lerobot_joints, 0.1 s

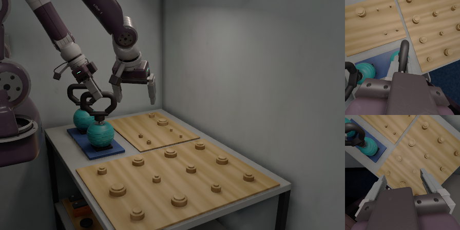R joints -12 -4 41 102 37 26 -70, 431 -54 281, 27 32 -91, 76 -64 0, 94. L joints 19 -16 63 104 69 23 -111, 402 218 225, 43 -24 -87, -48 -88 1, 23. Torso joints 800. Base. Camera 23 -967 579, 48 81 -33, 86 -50 1
{"right_j1.pos": -11.5, "right_j2.pos": -4.0, "right_j3.pos": 41.3, "right_j4.pos": 101.9, "right_j5.pos": 36.6, "right_j6.pos": 25.7, "right_j7.pos": -69.5, "right_grip.pos": 100, "left_j1.pos": 18.6, "left_j2.pos": -16.3, "left_j3.pos": 63.2, "left_j4.pos": 103.7, "left_j5.pos": 69.4, "left_j6.pos": 23.1, "left_j7.pos": -111.1, "left_grip.pos": 24, "t1.pos": 799.9, "forward.pos": 0.0, "left.pos": 0.0, "turn_left.pos": 0.0}

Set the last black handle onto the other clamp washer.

{"right_j1.pos": -11.5, "right_j2.pos": -4.0, "right_j3.pos": 41.4, "right_j4.pos": 101.9, "right_j5.pos": 36.8, "right_j6.pos": 25.6, "right_j7.pos": -69.7, "right_grip.pos": 100, "left_j1.pos": 19.5, "left_j2.pos": -14.7, "left_j3.pos": 63.3, "left_j4.pos": 103.4, "left_j5.pos": 72.0, "left_j6.pos": 24.1, "left_j7.pos": -116.5, "left_grip.pos": 15, "t1.pos": 800.8, "forward.pos": 0.0, "left.pos": 0.1, "turn_left.pos": 0.0}
